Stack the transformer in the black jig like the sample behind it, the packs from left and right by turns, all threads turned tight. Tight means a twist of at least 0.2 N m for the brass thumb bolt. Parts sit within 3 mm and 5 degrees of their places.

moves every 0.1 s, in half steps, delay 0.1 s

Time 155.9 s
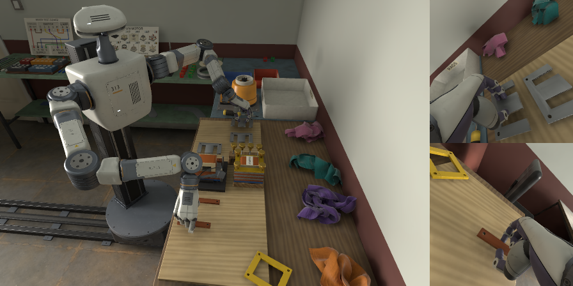C538 R480690381500600501491501400006t519532607i518561608m507545563r490542556l478542551e401634391 L535684537503600500400503504022t514470623i523435625m507430625r490458556l478459551e484618617

R490496498500464500500 L480474451500536500500
R490494498500462500500e462484478 L478472448500538500500
R493494497500460500500 L478472446500540500500
R493492497501460498500 L478474446500540500500
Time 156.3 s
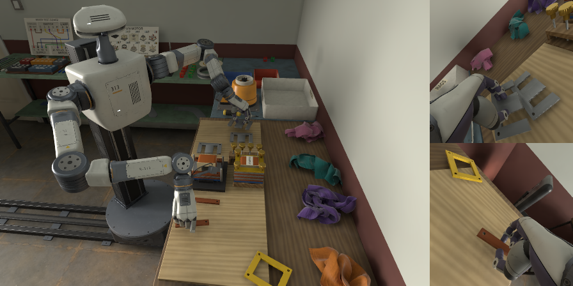C538 R479689380499600500516500401006t519532607i518561608m507545563r490542556l478542551e395632387 L531680527503600500404503529022t514470623i523435625m507430625r490458556l478459551e485618615

R492496498501460498500 L478474446500540500500
R492494498500460500500 L477472445500540500500
R492494498500460500500 L477472445499540502500
R492494498500460500500 L478472446497540501500
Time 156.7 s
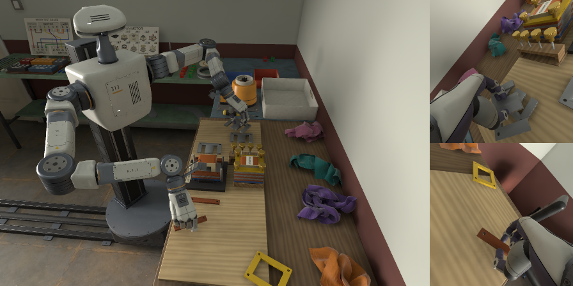C538 R477688380499600500544500410006t519532607i518561608m507545563r490542556l478542551e386631384 L526675516502600499417502555022t514470623i523435625m507430625r490458556l478459551e489616612

R491494496501460498500 L480474447498538499500
R491494496501460498500e461488489 L478474446500538500500
R491494496501460498500e463486490 L478474446500540500500
R492494498500460500500e468490492 L478472446500540500500
